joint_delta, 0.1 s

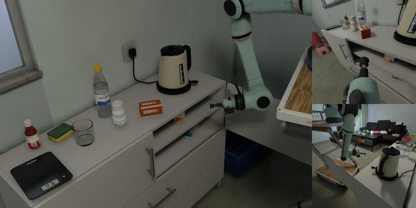R joints 28 97 -9 101 125 99 -16, 671 -130 694, 89 43 -15, 45 -88 13, 40. Camera 254 963 1430, 44 -73 -52, -87 -49 -6

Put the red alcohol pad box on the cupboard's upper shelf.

R500493505483487492429500
